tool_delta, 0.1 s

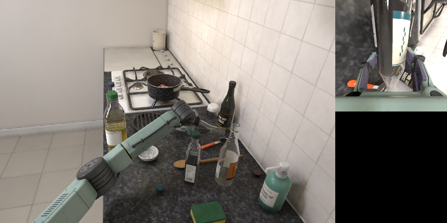R 140 617 890, 29 70 66, 21 -72 67, 66. Base. Camera 1581, 2 52 85, 100 -3 0

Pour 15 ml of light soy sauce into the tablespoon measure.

R500503494500497497490 B500500500
